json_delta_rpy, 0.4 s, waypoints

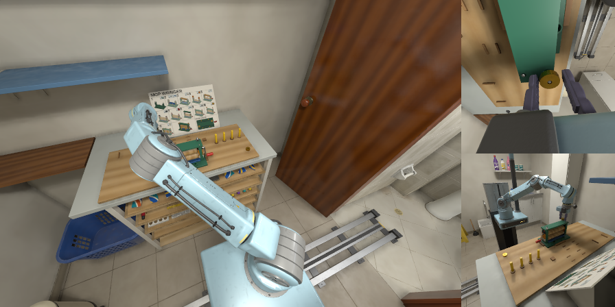R 651 293 1013, 0 -1 -100, -99 -17 0, 35. Base. Camera 15 156 1544, 65 -25 -72, -35 -94 0

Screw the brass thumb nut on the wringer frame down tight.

{"arm": {"position": {"x": -8.9, "y": 9.1, "z": -0.2}, "rotation": {"roll": 0.3, "pitch": 0.2, "yaw": 47.6}, "grip": 0.27}}
